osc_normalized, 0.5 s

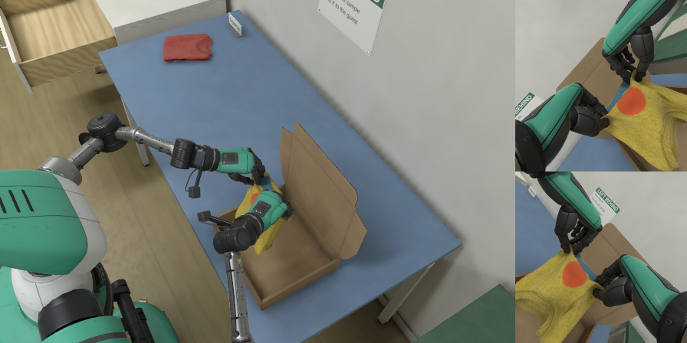R 580 -70 268, 46 11 -88, 76 46 46, 2, tips 16 36 125, 22 53 126, 4 53 125, -12 48 122, -28 49 109. L 587 36 267, 46 -10 -88, -77 45 -45, 1, tips 15 -34 125, 20 -50 125, 3 -49 125, -13 -47 122, -27 -49 109. Base. Camera 246 -542 1194, 31 52 -80, 87 -50 1

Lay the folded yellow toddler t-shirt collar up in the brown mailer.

[0.000, 0.000, 0.000, 0.000, 0.000, 0.000, 1.00, 0.000, 0.000, 0.000, 0.000, 0.000, 0.000, 0.000, 0.000, 0.000, 0.000, 0.000, 0.000, 0.000, 0.000, 0.000, 0.000, 0.000, 0.000, 0.000, 0.000, 0.000, 1.00, 0.000, 0.000, 0.000, 0.000, 0.000, 0.000, 0.000, 0.000, 0.000, 0.000, 0.000, 0.000, 0.000, 0.000, 0.000, 0.003, -0.239, 0.000]
